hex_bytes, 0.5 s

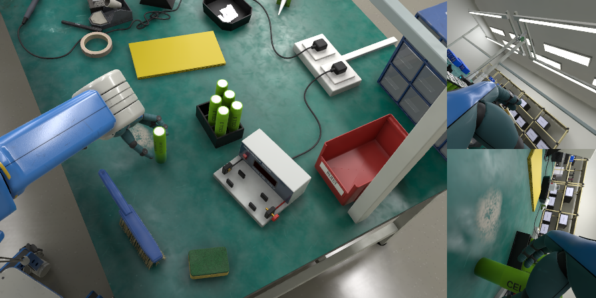R -93 1030 650, 75 58 -31, 38 1 93, 60, tips 15 9 124, 21 85 125, 4 85 125. L -472 800 752, 98 -15 15, 19 26 -95, 96, tips 15 12 123, 21 -106 124, 4 -106 125. Base. Camera 1104, 7 85 53, 100 -9 0

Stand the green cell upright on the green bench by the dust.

79172D391800800800451800800800800800800800800800800800800800800800000800800800800800800800800800800800800
